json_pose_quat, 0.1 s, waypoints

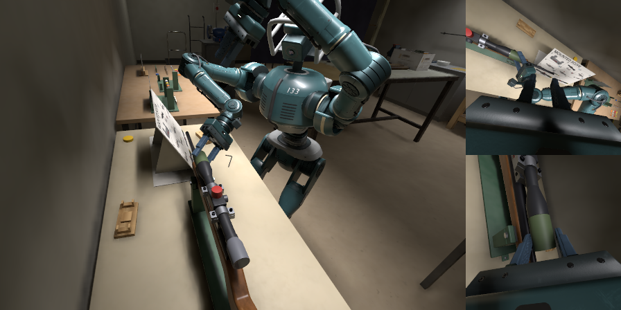R 528 33 216, 83 23 -51, 55 -24 80, 46. L 454 32 509, 31 -41 -86, -22 -91 35, 30. Base. Camera 878 526 629, -59 -59 -55, -74 67 7
{"right": {"position": [0.528, 0.033, 0.216], "rotation": [0.219, 0.651, 0.575, 0.445], "gripper": 0.046}, "left": {"position": [0.454, 0.032, 0.509], "rotation": [0.199, 0.960, -0.079, 0.180], "gripper": 0.030}, "base": [0.000, 0.000, 0.000]}

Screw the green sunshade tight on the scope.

{"right": {"position": [0.529, 0.033, 0.216], "rotation": [0.192, 0.668, 0.576, 0.431], "gripper": 0.006}}
